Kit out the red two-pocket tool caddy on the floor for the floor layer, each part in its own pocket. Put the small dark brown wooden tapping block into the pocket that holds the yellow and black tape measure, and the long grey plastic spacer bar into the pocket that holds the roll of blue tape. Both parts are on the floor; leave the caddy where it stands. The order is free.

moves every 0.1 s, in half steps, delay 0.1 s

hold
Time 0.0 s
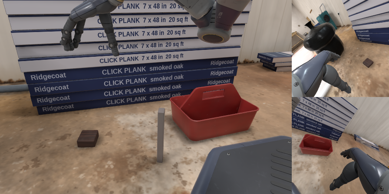C524 R619526362487597519519484597096t515488623i521606624m504606625r487607622l472604602e622546288 L462520376492599515596512474096t515512623i521394624m504394625r487393622l472396602e545507398

R500502500 L499502498
R500506500e500508500 L499506498e502508499
R499510498e498510501 L500508500e500510500
hold
hold
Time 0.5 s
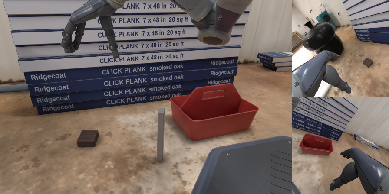C524 R619527362487597518519484597096t515488623i521606624m504606625r487607622l472604602e622548288 L462521376492599515596512474096t515512623i521394624m504394625r487393622l472396602e545508398

hold
hold
L481518514502498499500t500499500i500501500r500501500l500501500
L459536531503496498500t500494502i500503501m500502500
L447550545505496496500t500499500i500501500m500501500r500501500
L440560550506494495500t500501500l500501501
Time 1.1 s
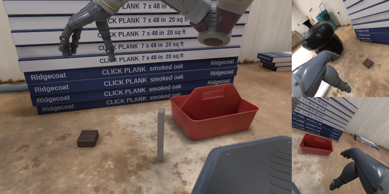C524 R619527362487597519519484597096t515488623i521606624m504606625r487607622l472604602e622548288 L456526381493598516596511476096t515509624i521396625m504395625r487394622l472397602e544510397

L443570551508494497500i500499500e494510495
L447574550510494500500
L455578549513492500500l500499500
L459586546514490499500
L467590543516490501500e501524484
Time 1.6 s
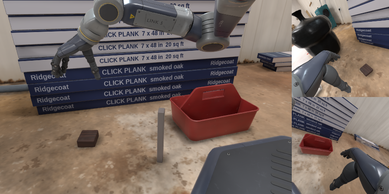C524 R619527362487597519519484597096t515488623i521606624m504606625r487607622l472604602e622548288 L442546396495597524598510483096t515511623i521395625m504395625r487394622l472397603e542515394

L475592539516492501500e502524483
L481596537514492502500e501526482
L483598533513490500500e496526481
L484598532512492499500e488524481
L486598531509492496500
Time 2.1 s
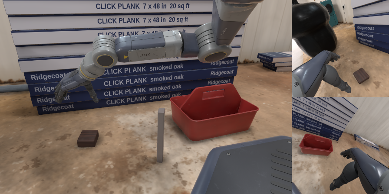C524 R619527362487597519519484597096t515488623i521606624m504606625r487607622l472604602e622548288 L436572406493593536599510492096t515511623i521396625m504395625r487394622l472398604e540521390

L487600530508492494500
L486600528505494494500
L486598528505494494500
L486594528504494492500
L488582524502494493500
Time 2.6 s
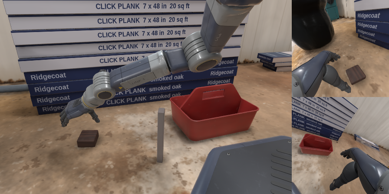C524 R619527362487597519519484597096t515488623i521606624m504606625r487607622l472604602e622548288 L432600415497591542600504499096t515511623i521396625m504395625r487394622l472398604e529525385

L490564517504496495500
L494544512502498496500
L496528508500498497500
L496512505
hold
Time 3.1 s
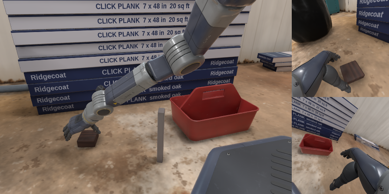C524 R619527362487597519519484597096t515488623i521606624m504606625r487607622l472604602e622548288 L430614419500590543600499502096t515511623i521396625m504395625r487394622l472398604e519526383

hold
hold
hold
L501522504
L500542510
L500544510
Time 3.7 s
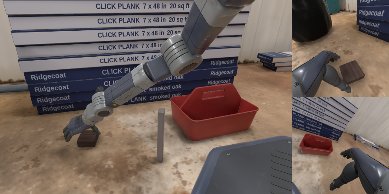C524 R619527362487597519519484597096t515488623i521606624m504606625r487607622l472604602e622548288 L430618420500590543600499502096t515511623i521396625m504395625r487394622l472398604e515526380

L499532508t500497501i500504501m500504500r500504500l500504502
L499524506500500497500t500489501i500512501m500512500r500512500l500510505
L499514506502500499500t500489501i500513500m500512500r500512500l500511505
Lt500489500i500510499m500512500r500512500l500505502
Lt500491500i500503500m500505500r500505500l500503501
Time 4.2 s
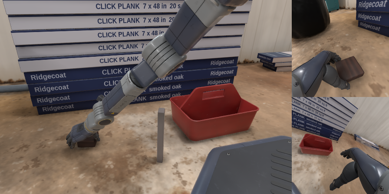C524 R619527362487597519519484597096t515488623i521606624m504606625r487607622l472604602e622548288 L430625422500590543600499502077t515500625i521409626m504407625r488406622l472409609e506525376

Lt500496500i500504500m500505500r500505500
Lt500493501i500506501m500502500r500505500l500503500
Lt501476499i500515500m500507500r500505500
L500498500t503458494i499523498m500511499
Lt503455491i499525497m500512498l499498499
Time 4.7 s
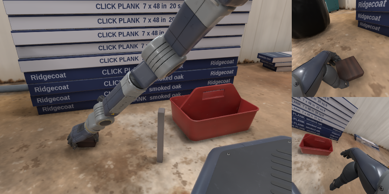C524 R619527362487597519519484597096t515488623i521606624m504606625r487607622l472604602e622548288 L430625422500590543600499502070t515496625i521411626m504411625r488415622l473417611e506525376

Lt504455491i499526497m500514498r500501500l499498498
Lt504456491i500527497
Lt504459492r500501500
Lt503461492i499526497m500514498
Lt503463494i499525498m500513499
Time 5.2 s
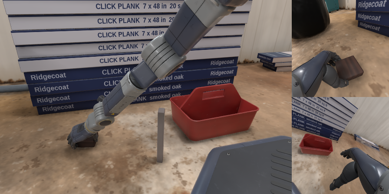C524 R619527362487597519519484597096t515488623i521606624m504606625r487607622l472604602e622548288 L430625422500590543600499502069t515494625i521411625m504410625r488416622l473415609e506525376

Lt502466495i499523498m500512499
L499496498t502469496i500520499m500511499
Lt502471497m500510499
Lt502473497i500519499
Li499518499m501509499
hold
L507492500500502500500
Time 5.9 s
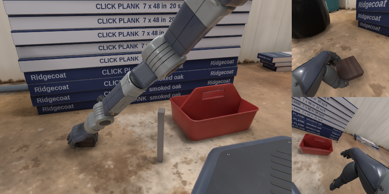C524 R619527362487597519519484597096t515488623i521606624m504606625r487607622l472604602e622548288 L430625422500590543600499502069t515495625i521411625m504410625r488416622l473415609e507525376

L511474502498504501500
L519460508498510507500
R502498499 L534450519500518513500
L548448527500526517500
L554448532500530520500
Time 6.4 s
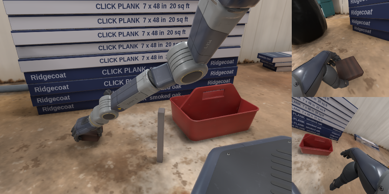C524 R619527362487597518519484597096t515488623i521606624m504606625r487607622l472604602e622548288 L437615425498591542599507488069t515495625i521411625m504410625r488417622l473415609e527533376

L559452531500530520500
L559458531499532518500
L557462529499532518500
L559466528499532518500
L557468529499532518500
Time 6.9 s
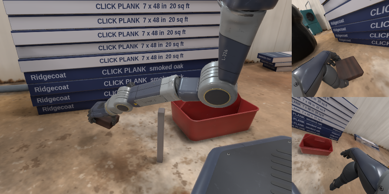C524 R619527362487597519519484597096t515488623i521606624m504606625r487607622l472604602e622548288 L453604433494591541588524459069t515495625i521411625m504410625r488417622l473415609e542542361

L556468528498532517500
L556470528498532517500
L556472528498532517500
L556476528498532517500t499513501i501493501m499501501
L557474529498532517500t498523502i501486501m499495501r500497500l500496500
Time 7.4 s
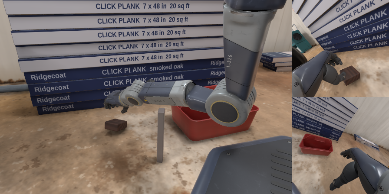C524 R619527362487597519519484597096t515488623i521606624m504606625r487607622l472604602e622548288 L469596441491591541566536435036t516473623i520426625m504418625r488417622l473415609e543546349

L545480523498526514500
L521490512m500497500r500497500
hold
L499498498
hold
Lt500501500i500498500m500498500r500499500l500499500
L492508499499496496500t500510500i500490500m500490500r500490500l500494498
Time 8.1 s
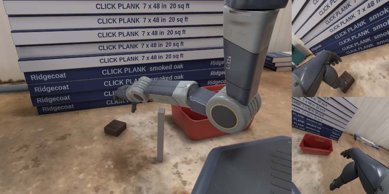C524 R619527362487597519519484597096t515488623i521606624m504606625r487607622l472604602e622548288 L475593445490591541556539427064t515493624i521414626m504414625r488413622l472411609e543547346

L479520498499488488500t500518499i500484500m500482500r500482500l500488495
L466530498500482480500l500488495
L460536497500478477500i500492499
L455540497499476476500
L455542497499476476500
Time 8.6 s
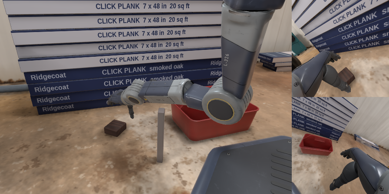C524 R619527362487597519519484597096t515488623i521606624m504606625r487607622l472604602e622548288 L467601444498592540571529436096t515511623i521397625m504396625r487395622l472398604e541544357

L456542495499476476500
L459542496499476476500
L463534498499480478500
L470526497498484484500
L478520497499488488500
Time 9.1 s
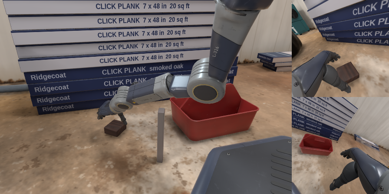C524 R619527362487597519519484597096t515488623i521606624m504606625r487607622l472604602e622548288 L457612443511591540587510453096t515511623i521395624m504396625r487395622l473398604e531537371

L486514498500490493500
L492506499499494496500
hold
hold
L501520504
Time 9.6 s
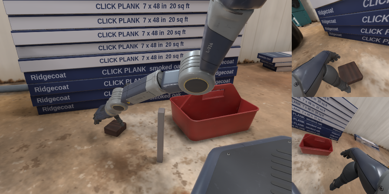C524 R619527362487597519519484597096t515488623i521606624m504606625r487607622l472604602e622548288 L454615443513591540591505458096t515511623i521395624m504396625r487395622l473398604e528536373

L502540509
L502542509
L502532509500502500500t500493501i500507501m500504500r500504500l500504502
L500520507t500485501i500515501m500512500r500512500l500510505
L501514502i500514501m500512500r500512500l500510505
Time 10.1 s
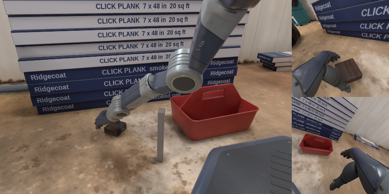C524 R619527362487597519519484597096t515488623i521606624m504606625r487607622l472604602e622548288 L455624445514591540590505457092t515507624i521400625m504398625r488398622l473402605e517533372

L502508499t500489500i500511500m500512500r500511500l500509503
Lt500503500i500504500m500506500r500505500l500505501
L500498500500500500500i500498500m500505500r500505500l500502500
Lt500487500i500502500m500501500r500505500l499498499
Lt501468498i499512500m500505499
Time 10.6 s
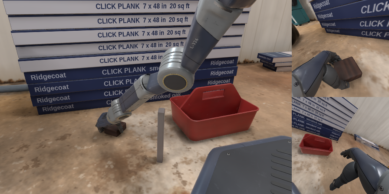C524 R619527362487597519519484597096t515488623i521606624m504606625r487607622l472604602e622548288 L455625445514591539590505457075t515501625i521410626m504412625r488412622l474416611e515533371

Lt503454492i499522499m500510499r500505500
Lt502453490i499524498m501513498r500508500
Li500525498m501514498l499497499
hold
Lr501508500
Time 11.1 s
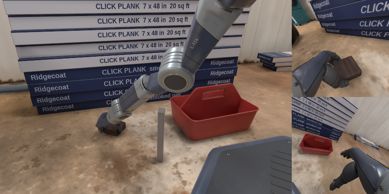C524 R619527362487597518519484597096t515488623i521606624m504606625r487607622l472604602e622548288 L455625445514591539590505457069t516495625i521411626m504411625r487411622l473417611e515533371

L500494500
L504480502501502502500
L511462504501506504500e552518496
L523450508502516509500t501456490e562526483
L537444512504524515500
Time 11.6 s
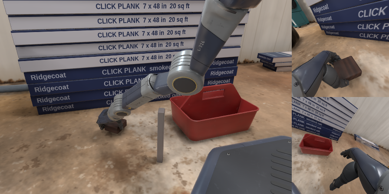C524 R619527362487597519519484597096t515488623i521606624m504606625r487607622l472604602e622548288 L457619446513591539587508452069t516495625i521411626m504411625r487411622l473417611e525537370

L546444515504528519500
L549444518506532521500t500457491i499524498
L550448520506532521500t499460492i499522498m500513498r501507500
L552452519504532519500t499464494i500520499m500512499
L553458517504532519500t499466495i500519499m500511499
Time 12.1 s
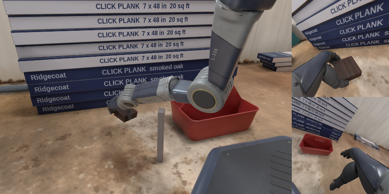C524 R619527362487597518519484597096t515488623i521606624m504606625r487607622l472604602e622548288 L471605451507592539566525430069t515495625i521411626m504411625r488411622l473417611e535543359

L553460517504532522500t500465495
L554464519504532522500t500463494i500520499m501512499l499497498
L554466519503532520500t501462494l499497498
L554468519502532519500t501460493i499521498l499497498
L553468520502530519500l499496498
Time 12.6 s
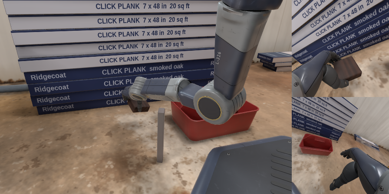C524 R619527362487597519519484597096t515488623i521606624m504606625r487607622l472604602e622548288 L486596456500591541536538415069t515495625i521411626m504411625r488411622l473417611e538546352

L554470519501532522500m500513498l499496498
L554470519501532522500
L553470520500532520500
L554470522499532518500
L555472523499532518500t501462494i500520499m500512499r500507500
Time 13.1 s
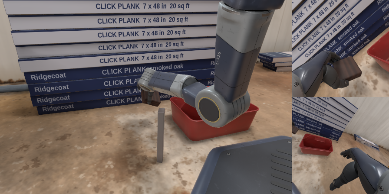C524 R619527362487597519519484597096t515488623i521606624m504606625r487607622l472604602e622548288 L500588462495591541500541409069t515495625i521412625m504411625r488411622l473417611e538546350

L555472523499532518500
L554474522497532520500
L554474522497534520500
L552476523496534518500
L551478524494532519500
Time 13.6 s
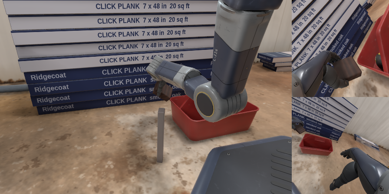C524 R619527362487597519519484597096t515488623i521606624m504606625r487607622l472604602e622548288 L515582468491591541465536413069t515495625i521411626m504411625r487411622l473417611e538545355

L552482523493532518500t501461493
L552486523495532516500
L550492523493532518500
L548496521492532516500
L542502516491530514500
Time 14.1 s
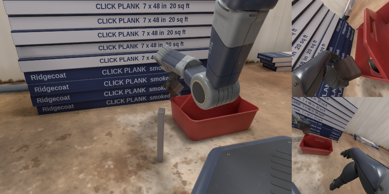C524 R619527362487597519519484597096t515488623i521606624m504606625r487607622l472604602e622548288 L529579474487591538435521427069t515495624i521411626m504411625r487411622l473417611e537541364

L534506512492524513500
L526508508494518509500
L518506504496512505500
L508502501
hold
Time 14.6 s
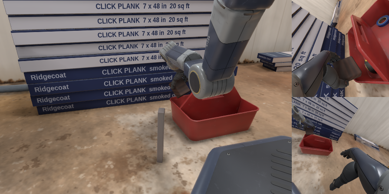C524 R619527362487597519519484597096t515488623i521606624m504606625r487607622l472604602e622548288 L535582476485592536423512437069t515495624i521411626m504411625r487411622l473416611e536538369

L500496500500500500500
hold
L503500500
L525508506497506502500
L550518513494512505500
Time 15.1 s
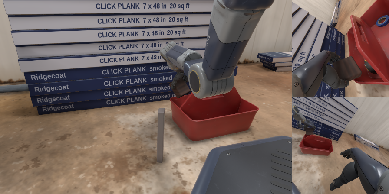C524 R619527362487597519519484597096t515488623i521606624m504606625r487607622l472604602e622548288 L538583477485593535422511438069t515495624i521411626m504411625r487411622l473416611e537538370

L570530517490518510500
L582542516490522513500
L578550511491520512500
L568556504493518510500
L553554500496516511500
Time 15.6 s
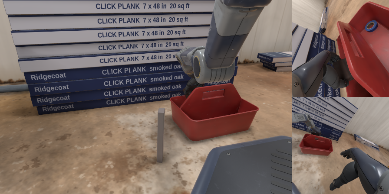C524 R619527362487597519519484597096t515488623i521606624m504606625r487607622l472604602e622548288 L557596480481594529412497453069t515495625i521411626m504411625r487411622l473416611e541530381

L537548499497512510500
L523538500499508506500
L514526502501506504500
L508516501
L506510501501502502500t500471497i500515500m501509499r500505500l500498499
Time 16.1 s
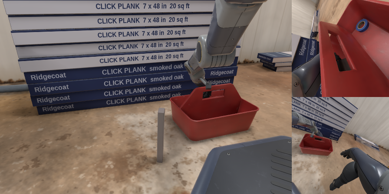C524 R619527362487597519519484597096t515488623i521606624m504606625r487607622l472604602e622548288 L563606480478593530409491460069t515495625i521411626m504411625r487411622l473416611e543523388

Lt500490500i500505500m500503500r500502500l500499500
L500498500t500501500i500499500m500499500r500499500
Lt500502500i500498500m500498500r500498500l499497499
Lt500502500i500497500m500497500r500496500l500496499
Lt500503500i500496500m500496500r500495500l500495499
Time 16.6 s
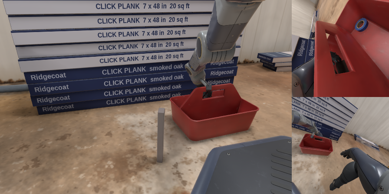C524 R619527362487597519519484597096t515488623i521606624m504606625r487607622l472604602e622548288 L564607481478593530409491460074t515498624i521409626m504409626r487409622l473415610e543521390

Lt500507500i500494500m500494500r500494500l500491497
Lt500505500i500496500l499491497
Lt500502500l499492497
Ll499495498
Ll500497499
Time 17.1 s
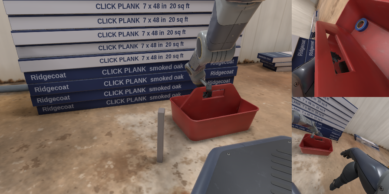C524 R619527362487597519519484597096t515488623i521606624m504606625r487607622l472604602e622548288 L564607481478593530409491460086t515504624i521403626m504403626r487403622l472404607e543521390

hold
hold
L490482500500494497500
L479464498502488493500
L470452497504484489500
L465446497508480487500
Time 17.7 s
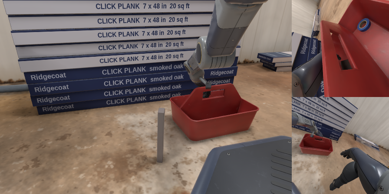C524 R619527362487597519519484597096t515488623i521606624m504606625r487607622l472604602e622548288 L561602480479593530411495455086t515504624i521403626m504403626r487403622l472402606e542529382

L460444493509476486500
L458446487509472486500
L457450480509470486500
L459454473511468484500
L461460469511468484500
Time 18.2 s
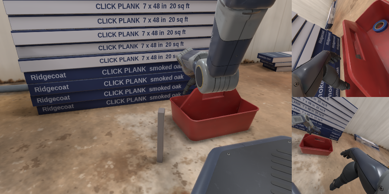C524 R619527362487597519519484597096t515488623i521606624m504606625r487607622l472604602e622548288 L550588477484593533426511434086t515504624i521403626m504403626r487403622l472402606e540540367

L465466464511468484500t500496500i500504500m500504500r500504500l500502501
L468472461511466484500t500488500i500511500m500512500r500511500l500509503
L469476459509466486500i500511500r500511500l500509503
L470478457509466486500t500489500i500510500m500511500r500510500l500509502
L472480456509466486500t500491500i500504500m500503500l500506501
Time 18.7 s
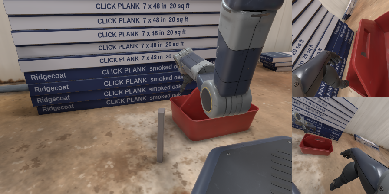C524 R619527362487597519519484597096t515488623i521606624m504606625r487607622l472604602e622548288 L541580467487592537453527416064t515493625i521414626m504414626r487414622l472411609e541546349

L473482455506466485500t500499500i500502500m500503500
L475482454506466485500t500494500i500504500m500503500
L477484452506464485500t501480497i499512499m500508499
L477484452505464486500t500495500i500503500m500502500
L477486452504466485500t499507500i500497500m500498500
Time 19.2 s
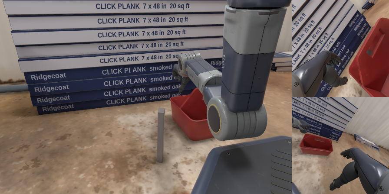C524 R619527362487597519519484597096t515488623i521606624m504606625r487607622l472604602e622548288 L534575454487591539487538408038t516477624i521425625m504422625r487418622l472416610e539548332

L478486454504466485500t499512501
L479486453504464485500
L479486453505462486500
L479486453503464488500i500499500
L479486453503464488500
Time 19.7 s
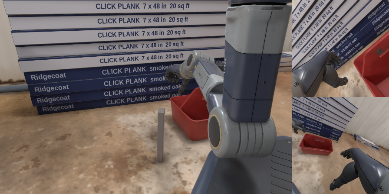C524 R619527362487597519519484597096t515488623i521606624m504606625r487607622l472604602e622548288 L527571441485591538523541411053t515487624i521419625m504419625r487418622l472416610e535548320

L479488453503462488500
L479488453503462488500
L479488453503464488500
L481490452502464489500
L481490452502464489500
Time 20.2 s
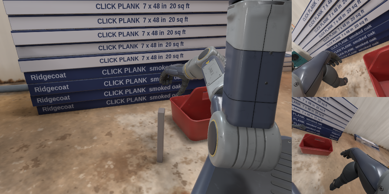C524 R619527362487597519519484597096t515488623i521606624m504606625r487607622l472604602e622548288 L521567428483592536556539427054t515488624i521419625m504419625r487418622l472416610e532546313

L482490453502464489500
L483492450503464490500
L481494449503462490500
L481496449502462489500
L481500449502464489500
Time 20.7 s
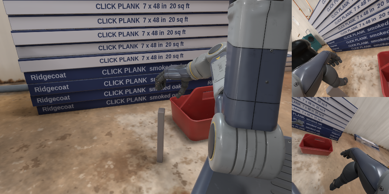C524 R619527362487597519519484597096t515488623i521606624m504606625r487607622l472604602e622548288 L516565414480593532581534452054t515488624i521419625m504419625r487418622l472416610e531545309

L480502447503464490500
L481506444503464490500
L483508450503470490500
L486510458502476493500
L489510468501482494500
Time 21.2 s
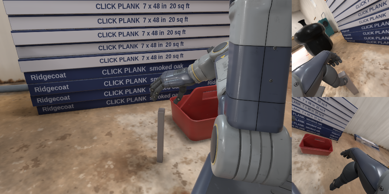C524 R619527362487597519519484597096t515488623i521606624m504606625r487607622l472604602e622548288 L511567400480594528595526481054t515488624i521419625m504419625r487418622l472416610e531543304

L493508478500488497500
L497504490500494497500
hold
L500498500500500500500
hold
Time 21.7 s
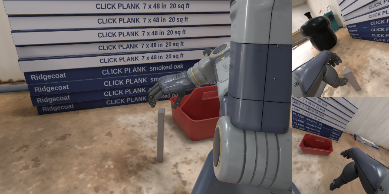C524 R619527362487597519519484597096t515488623i521606624m504606625r487607622l472604602e622548288 L510568396480594527596524489054t515488624i521419625m504419625r487418622l472416610e531542303

L498504501
L495522504
L493542508t500496500i500504500m500504500r500504500l500503500
L493550508i500502500m500501500r500505500l500505500
L493548508t501491499i500504499m500502499
L494538505t500499500i500501500m500501500
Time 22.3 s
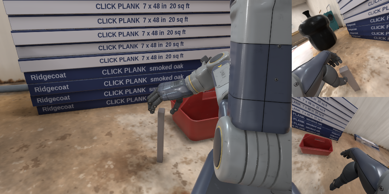C524 R619527362487597519519484597096t515488623i521606624m504606625r487607622l472604602e622548288 L509577397479594527596524488048t515484624i521421625m504421625r487422622l472420610e531543303

L495528504498500501500t500495500i500504500m500503500r500505500l500505500
L498518504t500499500i500502500r500504500l500502500
L498512504t500490500i500510500m500510500r500511500l500509500
L498506501t500489500i500511500m500512500r500513500l500511500
L499502498t500490500i500511500m500512500r500508500l500511500
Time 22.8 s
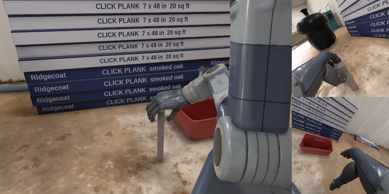C524 R619527362487597519519484597096t515488623i521606624m504606625r487607622l472604602e622548288 L508583399479594526596525488032t515476624i521429625m504428625r487431622l472428610e531543304

Lt500498500i500501500m500501500l500504499
Lt500493498i500504499m500501499r500502500l500503499
Lt501487496i500506498m500502499
Lt501487496i500508498m500504499
Lt501487496i499509498m500505499r500502500l501502500
